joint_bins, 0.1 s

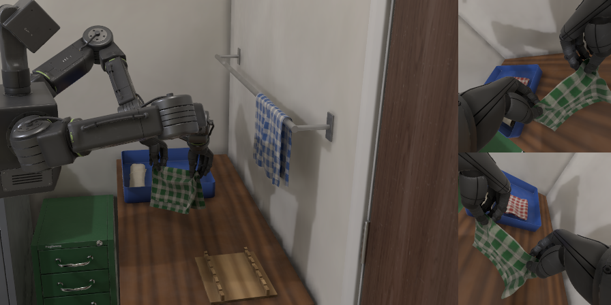R joints 105 22 -115 93 102 -40 19, 520 17 170, -20 -2 -98, 64 76 -14, 2, tips 13 33 103, 18 46 105, 3 47 104, -10 43 102, -23 44 92. L joints 123 27 -130 128 71 -69 141, 441 104 170, -3 -19 -98, -80 -58 14, 1, tips 14 -35 103, 18 -49 105, 4 -50 105, -11 -44 102, -23 -46 92. Torso joints 703. Base. Camera -13 -1437 781, 38 86 -33, 92 -40 2

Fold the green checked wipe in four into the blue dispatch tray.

128 128 128 128 128 128 128 0 128 128 128 128 128 128 128 128 128 128 128 128 128 128 128 128 128 128 128 128 128 128 0 128 128 128 128 128 128 128 128 128 128 128 128 128 128 128 128 128 128 128
